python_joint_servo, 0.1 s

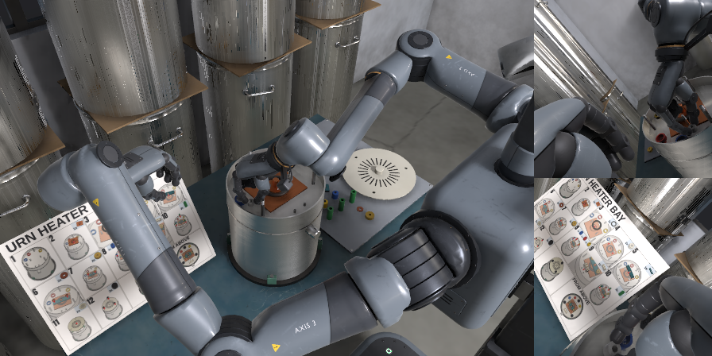R joints 97 25 -87 110 54 -70 89, 474 193 254, 2 0 -100, 90 43 2, 2, tips 16 33 123, 25 58 125, 6 45 64, -14 42 56. L joints 26 63 17 92 115 -99 -47, 523 367 373, 10 -33 -94, -26 90 -35, 20, tips 17 -29 123, 25 -65 125, 6 -65 124, -14 -66 121. Torso joints 621. Base. Camera -51 624 991, 52 -48 -70, -67 -74 0
right.servo_j([1.695, 0.443, -1.523, 1.913, 0.947, -1.216, 1.558])
right.gripper.move(0.002)
right.move_thumb(0.016, 0.033, 0.123)
right.move_index(0.025, 0.058, 0.125)
right.move_middle(0.006, 0.045, 0.064)
right.move_ring(-0.014, 0.042, 0.056)
left.servo_j([0.457, 1.095, 0.295, 1.606, 2.012, -1.733, -0.820])
left.gripper.move(0.020)
left.move_thumb(0.017, -0.029, 0.123)
left.move_index(0.025, -0.065, 0.125)
left.move_middle(0.006, -0.065, 0.124)
left.move_ring(-0.014, -0.066, 0.121)
torso.move(0.621)
base.move(0.000, 0.000, 0.000)

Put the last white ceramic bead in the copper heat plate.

right.servo_j([1.711, 0.465, -1.492, 1.928, 0.983, -1.244, 1.551])
right.gripper.move(0.000)
right.move_thumb(0.018, 0.042, 0.121)
right.move_index(0.024, 0.050, 0.122)
right.move_ring(-0.013, 0.043, 0.056)
left.move_thumb(0.017, -0.028, 0.124)
left.move_ring(-0.015, -0.065, 0.121)
base.move(0.000, 0.000, 0.001)
